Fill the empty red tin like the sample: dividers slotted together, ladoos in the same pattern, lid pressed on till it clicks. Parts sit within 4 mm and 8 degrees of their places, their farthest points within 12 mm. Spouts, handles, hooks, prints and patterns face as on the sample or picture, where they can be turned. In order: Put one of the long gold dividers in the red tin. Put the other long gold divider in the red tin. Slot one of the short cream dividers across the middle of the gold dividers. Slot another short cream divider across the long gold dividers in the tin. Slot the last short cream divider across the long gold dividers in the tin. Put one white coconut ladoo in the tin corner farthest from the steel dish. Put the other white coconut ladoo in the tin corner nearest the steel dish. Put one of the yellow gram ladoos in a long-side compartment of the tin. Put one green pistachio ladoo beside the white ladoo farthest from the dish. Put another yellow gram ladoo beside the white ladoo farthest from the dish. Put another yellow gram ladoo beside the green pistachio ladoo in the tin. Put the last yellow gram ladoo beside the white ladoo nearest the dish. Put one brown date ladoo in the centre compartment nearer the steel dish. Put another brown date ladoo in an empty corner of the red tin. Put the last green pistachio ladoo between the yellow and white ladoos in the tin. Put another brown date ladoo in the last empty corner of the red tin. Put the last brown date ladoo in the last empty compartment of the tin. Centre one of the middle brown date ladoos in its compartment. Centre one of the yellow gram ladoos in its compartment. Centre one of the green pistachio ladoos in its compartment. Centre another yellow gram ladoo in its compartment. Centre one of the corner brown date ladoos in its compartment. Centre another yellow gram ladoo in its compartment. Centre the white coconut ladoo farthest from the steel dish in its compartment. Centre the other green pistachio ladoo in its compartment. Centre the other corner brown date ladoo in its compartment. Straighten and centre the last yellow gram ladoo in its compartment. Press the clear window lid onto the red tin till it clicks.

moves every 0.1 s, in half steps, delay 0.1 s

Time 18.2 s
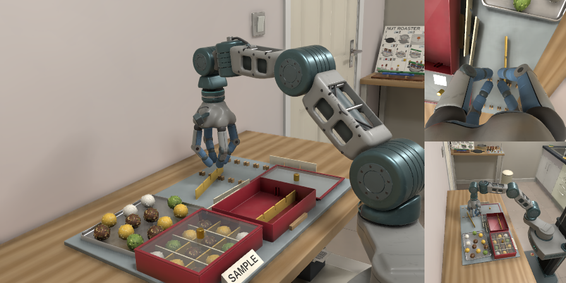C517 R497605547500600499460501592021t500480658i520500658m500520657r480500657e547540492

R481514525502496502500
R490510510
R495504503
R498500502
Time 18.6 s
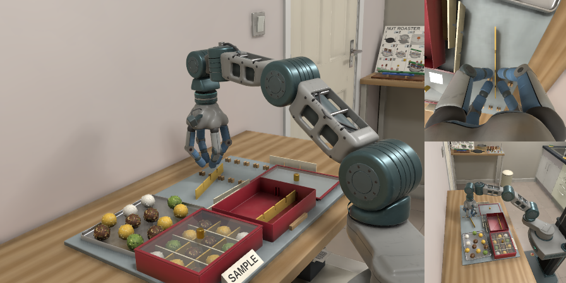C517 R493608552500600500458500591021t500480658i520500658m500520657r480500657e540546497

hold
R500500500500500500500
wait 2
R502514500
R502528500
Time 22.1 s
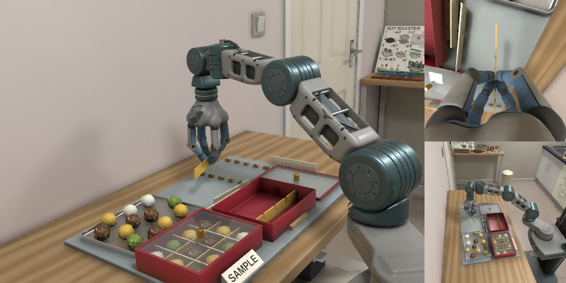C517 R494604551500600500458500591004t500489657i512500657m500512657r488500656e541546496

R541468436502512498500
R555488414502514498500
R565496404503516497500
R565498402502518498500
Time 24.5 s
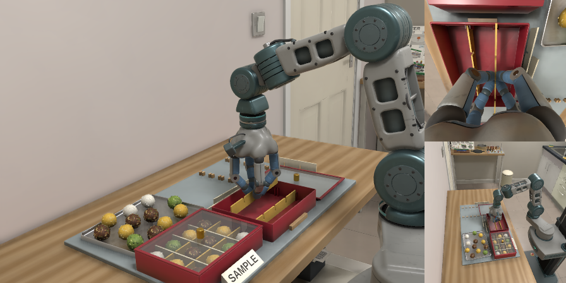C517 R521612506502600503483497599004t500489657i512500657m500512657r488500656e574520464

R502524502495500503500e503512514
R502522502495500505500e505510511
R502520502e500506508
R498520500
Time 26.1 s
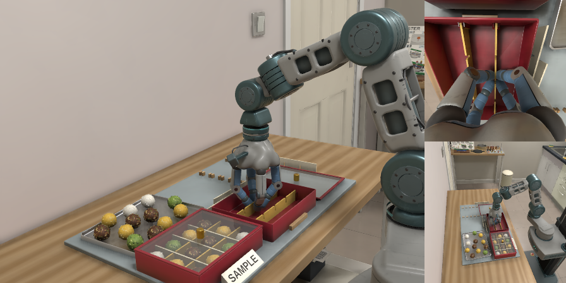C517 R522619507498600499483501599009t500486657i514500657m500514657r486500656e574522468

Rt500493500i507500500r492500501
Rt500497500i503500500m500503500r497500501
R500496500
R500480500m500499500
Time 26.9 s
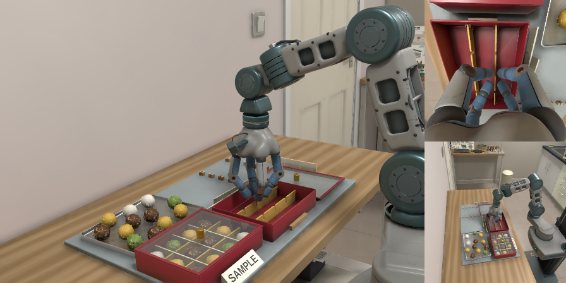C517 R522611507498600499482501598021t500480657i520500657m500520657r480500657e576521466

R532474573500454500500
R544490597500440498500
R547500604502434498500
R548504606502432500500
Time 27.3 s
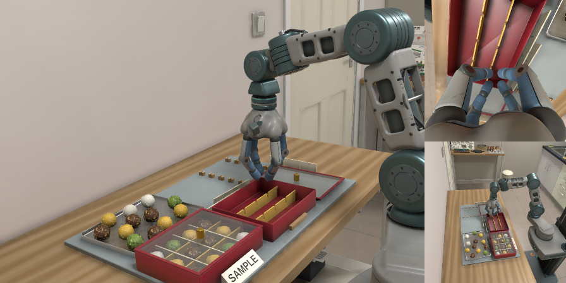C517 R529606523499600498449501586021t500480657i520500657m500520657r480500657e576522471

R548504608502430502500
R548504608502430500500e500538564
R546504609504432499500
R546504609504432499500
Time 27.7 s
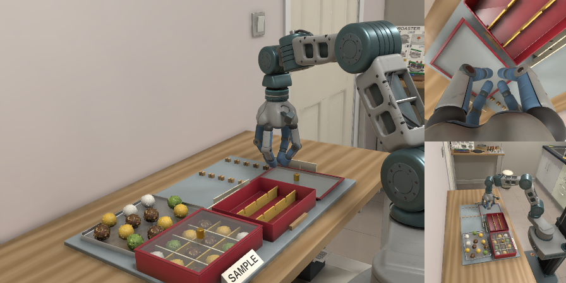C517 R540606546499600498413500550021t500480657i520500657m500520657r480500657e576528484

R546504609502432500500
R543506603502434500500
R538506592502440500500
R528504570504454499500
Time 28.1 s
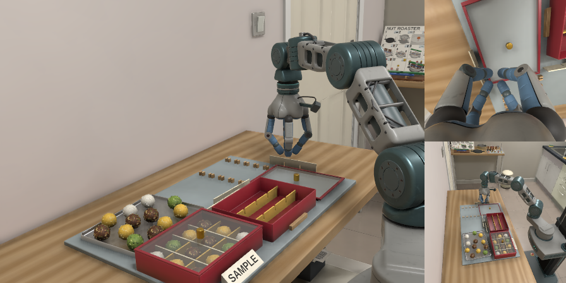C517 R550607568500600499400500504021t500480657i520500657m500520657r480500657e575539499

R516502546504470499500
R508500525502484500500
R503500512
R499500504500498500500
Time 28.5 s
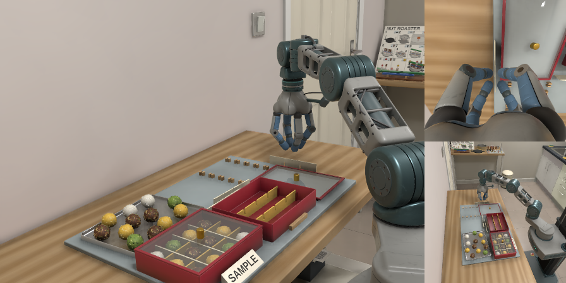C517 R554607577500600499401500484021t500480657i520500657m500520657r480500657e573548508

R500500500
hold
hold
R500514498
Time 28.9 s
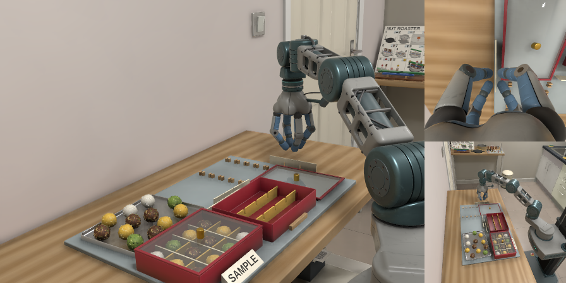C517 R554608577500600499401500483021t500480657i520500657m500520657r480500657e572548508

R500528498
R502532498
R502530498
R500528498
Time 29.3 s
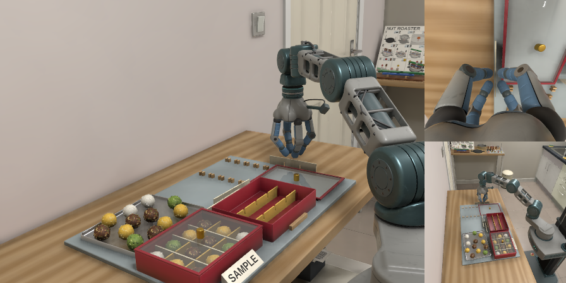C517 R554613577500600499401500483021t500480657i520500657m500520657r480500657e573548508

R500526500
R500524500
R500520500
R500512500
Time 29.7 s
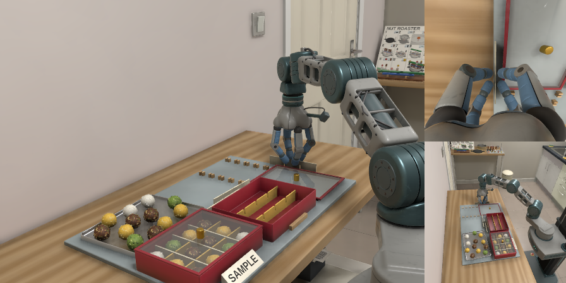C517 R554618577500600499401500483021t500480657i520500657m500520657r480500657e573549508

hold
hold
Rt500505500i495500500m500495500r505500500
hold
Rt500505500i495500500m500495500r505500500
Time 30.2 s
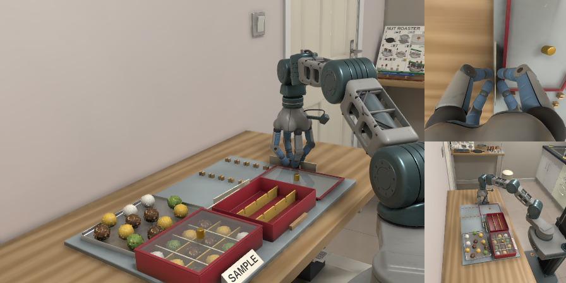C517 R554619577500600499401500483016t500482657i518500658m500518658r482500658e574549508

Rt500505500i495500500m500495500r505500500
Rt500505500i495500500m500495500r505500500
Rt500501500i497500500m500499500r503500500
Rt500504497i493500496m500493496r507500496
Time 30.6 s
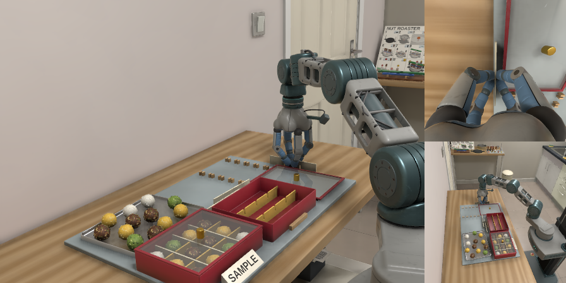C517 R554619577500600500401500483008t500487658i514500658m500514658r486500658e574549508

Rt500508495i487500492m500486492r513500492
Rt500512493i482500489m500481489r518500489
Rt500510494i484500490m500483490r516500490
R500490500
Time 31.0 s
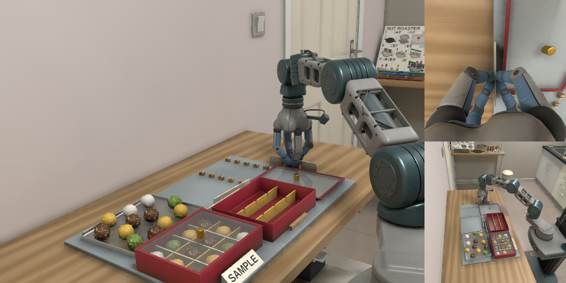C517 R554619577500600499401500483004t500488656i512500657m500512657r488500657e574549508

R500472500
R500456500i485500491
R500450498
R499446496
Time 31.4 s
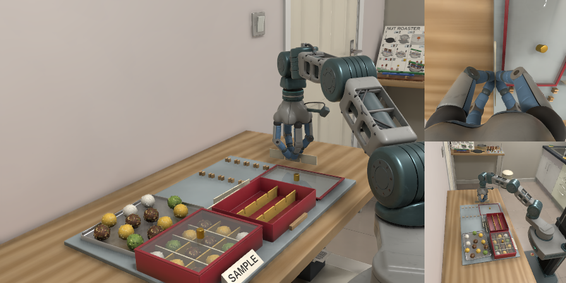C517 R554613577500600500401500483004t500488656i512500656m500512657r488500656e573548508

R496444493
R487450470
R476462436502500502500e510432441
R467476405
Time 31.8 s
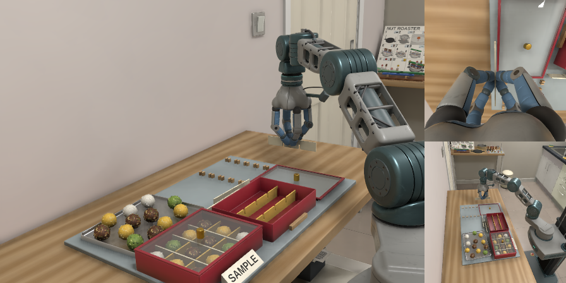C517 R552602573500600500401500483004t500488656i512500656m500512657r488500656e572544505

R462488390500500502500
R459498386500500502500
R458500384
R460500382498502502500
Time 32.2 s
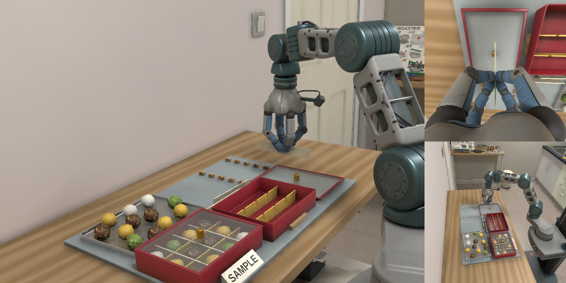C517 R543600550499600502401499483004t500488656i512500656m500512657r488500656e576528486

R458500382498502502500
R458500382498500502500
R456500383500500502500
R459504386500500502500
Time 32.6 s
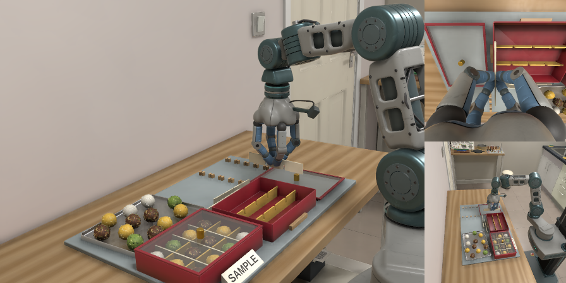C517 R534600524497600503401498484004t500488656i512500656m500512657r488500656e580520469

R462508392498500502500
R469516417
R482526455
R490528484498500500500
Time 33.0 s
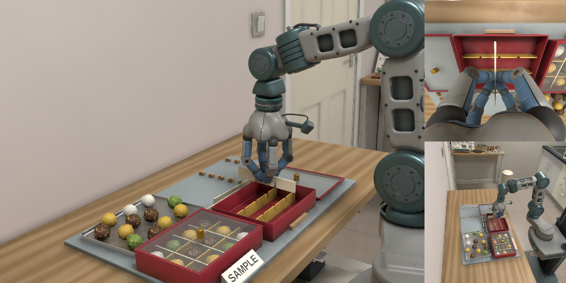C517 R527603505496600504401497484004t500488656i512500656m500512657r488500656e584518459

R497518495
hold
R500502500
hold
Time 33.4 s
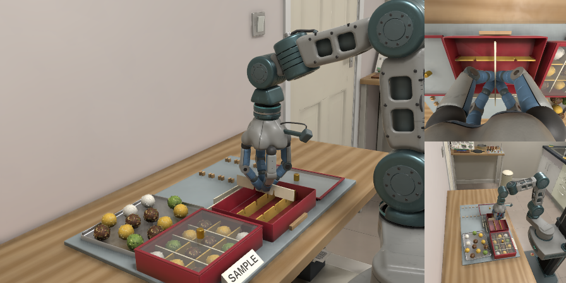C517 R527606503496600503401497484004t500488656i512500656m500512657r488500656e583518459

hold
hold
R500506500498500502500
R502512500t500509496m500483490
R502514500498500502500
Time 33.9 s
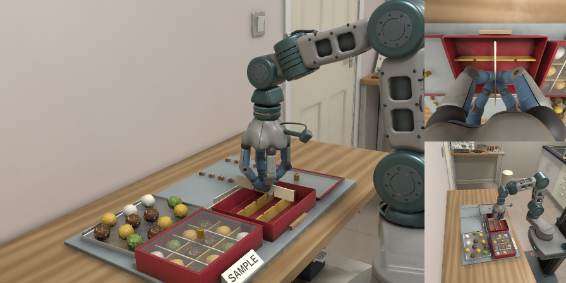C517 R527606503495600503401496484004t500488656i512500656m500512657r488500656e583518459

R500512498
R503508497
R505506497
R504508499
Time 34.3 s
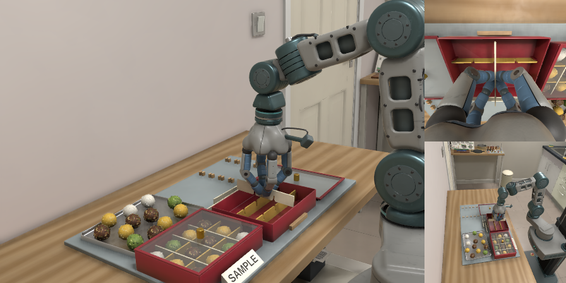C517 R527609503494600502401495484004t500488656i512500656m500512657r488500656e583518459

R500512500
R498518500500500498500
R498524500497500497500
R498526502497500495500
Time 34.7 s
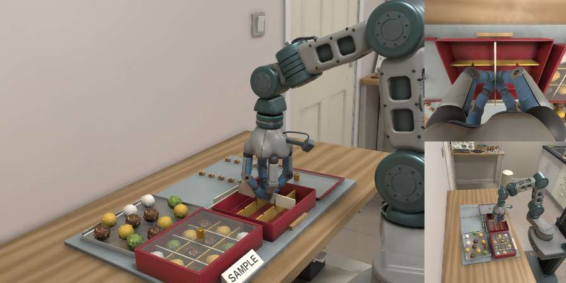C517 R527612503495600502401495484004t500488656i512500656m500512657r488500656e582518460

R498524502497500495500
R498522500497500497500
R498520500
R500516500
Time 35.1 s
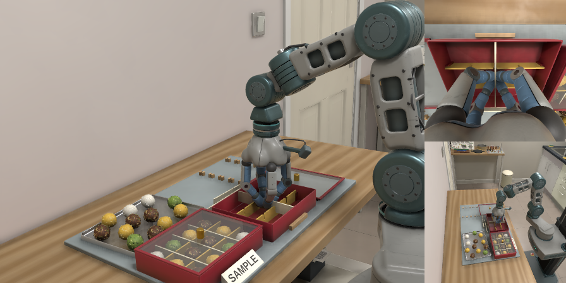C517 R527617503498600499401498484004t500488656i512500656m500511657r489500656e578519463

R500514500
hold
hold
Rt500507496i489500494m500487492r512500493
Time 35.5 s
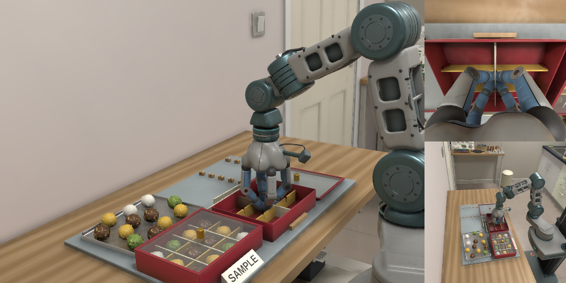C517 R527619503498600499401498484005t500488656i512500657m500512657r488500657e577519464

Rt500502499i496500498m500495498r504500498
Rt500499500i501500500m500501500r499500500
Rt500497500i503500500m500503500r497500500
Rt500496500i504500500m500504500r496500500
Rt500496500
Ri503500500
Rt500496501m500502500r497500500
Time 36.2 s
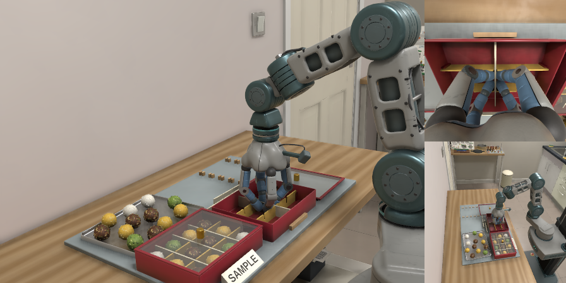C517 R527619503498600499401498484010t500486655i514500656m500515657r485500656e577519464

R500498498i504500501m500503500
R500486498t500496502r496500501
R502470500t500496502m500503501e515500495
R502458500i501500501r499500501e519500494
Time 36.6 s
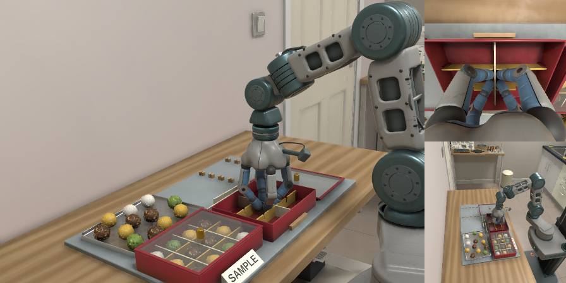C517 R527617503498600499401498484016t500482657i517500656m500517656r483500656e578519463

R500454500
R498460500r500500501
R498468500i501500500
R500482500r499500500
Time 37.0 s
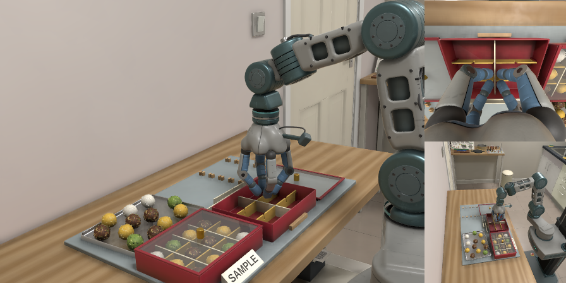C517 R527608503498600499401498484018t500481657i518500657m500518657r482500657e581518461

R500494500m500501500r499500500
hold
hold
R491488504500508498500t500488500i512500500m500513500r488500500
R477480509500520498500t500476500i524500500m500524500r476500500
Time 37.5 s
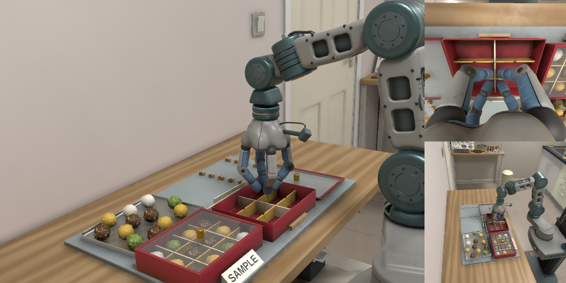C517 R527607503498600499401498484018t500481657i519500657m500519657r481500657e582518461

R459486517499536496500t500469500i534500500m500534500r466500500
R446496524499550496500t500464500i538500500m500538500r462500500
R434502527499558494500t500463500i539500500m500539500r461500500
R434504527499560494500t500464500i539500500m500539500r461500500
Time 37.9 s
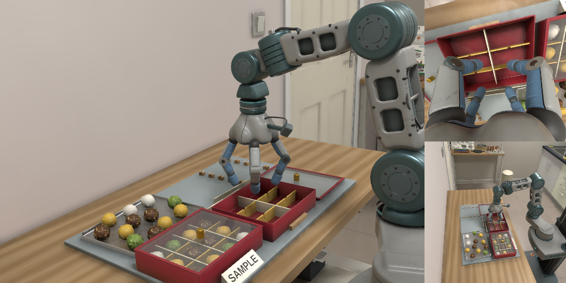C517 R519604506500600499400500509085t500447658i551500658m500551658r449500658e574519465

R438504526499556496500t500472499i529500499m500529499r471500499
R444504523501550496500i518500499m500518499r482500499
R459502517502536498500r492500499
R473502510502524498500
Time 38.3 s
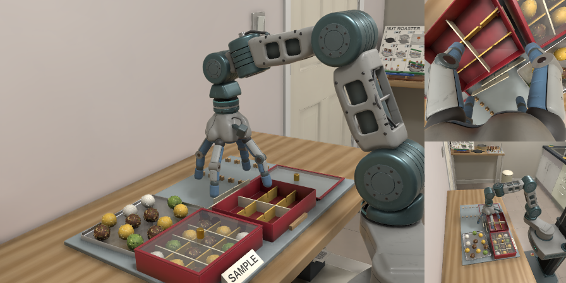C517 R506605512504600497413505549160t500408658i591500658m500591658r409500658e560523471

R487500505502512500500
R494500501500506500500
R498500500
hold
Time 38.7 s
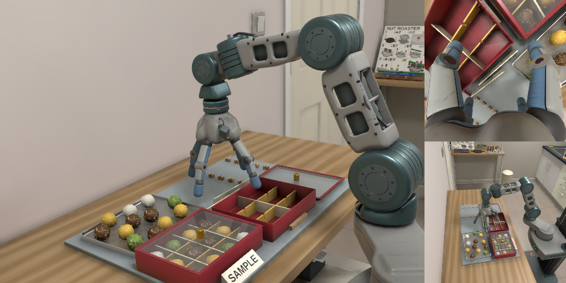C517 R502605513505600497419506559160t500407657i594500658m500594658r406500658e555524473

hold
Rt500489495m500509495
Rt500477487m500514493
Rt500477486m500514493
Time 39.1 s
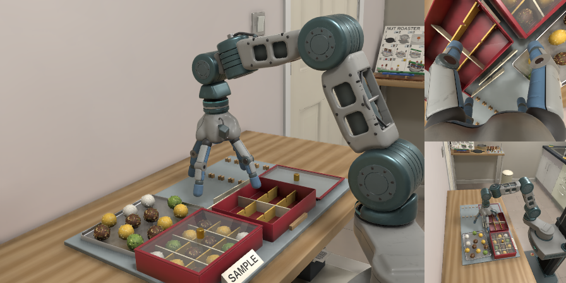C517 R502605513504600497420506559160t500404656i594500658m500595657r406500658e555524473

Rt500481486m500513492
Rt500487489m500512492
Rm500510493
Rt500497497m500509492
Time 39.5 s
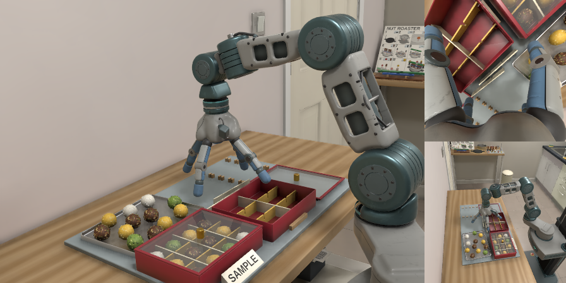C517 R502605513504600497419506559160t500377639i594500658m500612647r406500658e555524473

Rm500506495
Rm500505495
Rm500506494
hold
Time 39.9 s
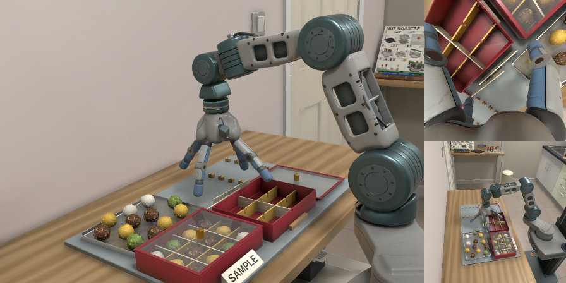C517 R502605513504600497419506559160t500374636i594500658m500622640r406500658e555524473

hold
R500516500
R500532500
R500542500
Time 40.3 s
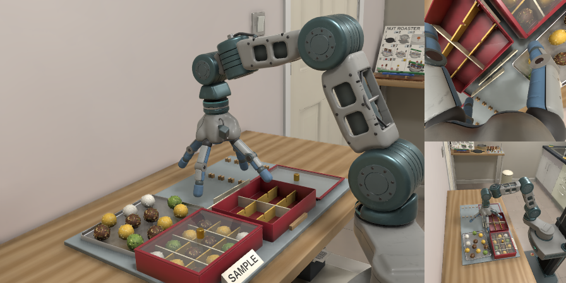C517 R502606513504600497419506559160t500374636i594500658m500624637r406500658e555524473

R500540500
R500536500
R500532500
R500526500
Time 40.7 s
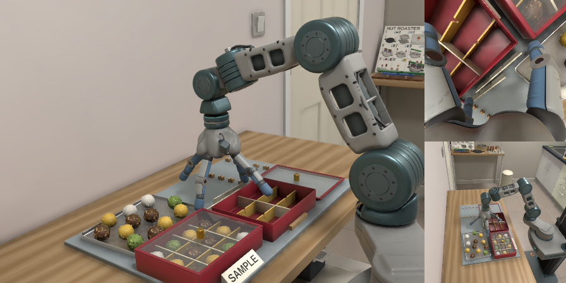C517 R502615513505600497419506559160t500374636i594500658m500624637r406500658e554525475

R500524500
R500514500
hold
hold
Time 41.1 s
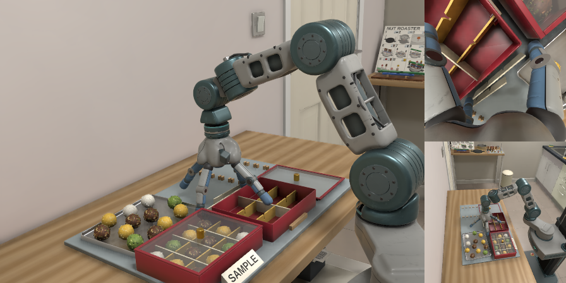C517 R502619513505600497419506559160t500374636i594500658m500624637r406500658e552526475

Ri504500497r496500497
hold
Ri502500498r497500498
Ri498500500r502500500
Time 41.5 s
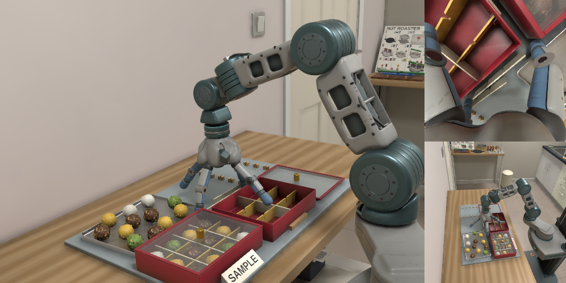C517 R502619513504600497419506559160t500374636i597500655m500624637r403500655e552526475

Ri496500501
Ri495500501r503500501
Ri495500501r504500501
Ri495500501r504500501
Ri495500501
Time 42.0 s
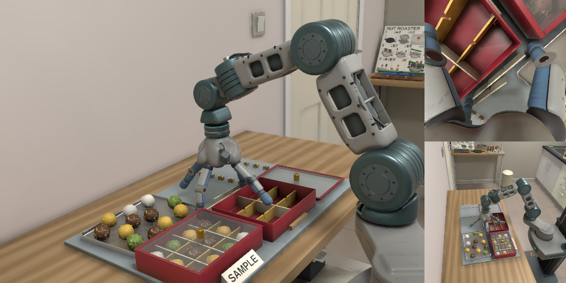C517 R502619513504600497419506559160t500374636i591500656m500624637r406500656e552526475

Ri495500501r504500501
Ri495500500r504500500
Ri496500500
Ri496500500r504500500
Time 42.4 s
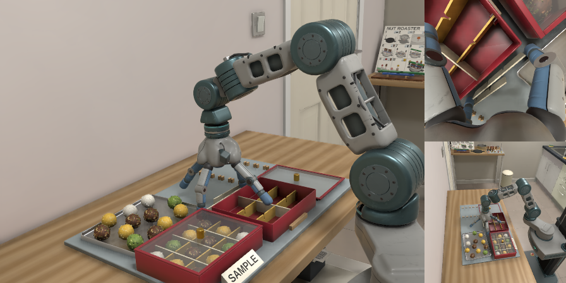C517 R502619513504600497419506559160t500374636i585500657m500624637r411500657e552526475

Ri497500500r505500500
Ri496500501r506500501
Ri495500501r508500501
Ri492500502r510500502
Ri490500501r512500502
